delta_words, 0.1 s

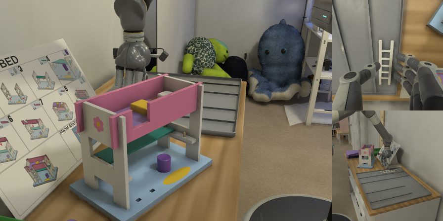R -92 349 933, 0 100 0, -29 0 -96, 38, tips 0 -32 176, 30 30 178, 0 30 178, -30 30 178. Base. Camera 429, 0 39 92, 100 -1 0

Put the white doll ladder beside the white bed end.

R down 3 close 1t500500500i500500500m500500500r500500500 B500500500
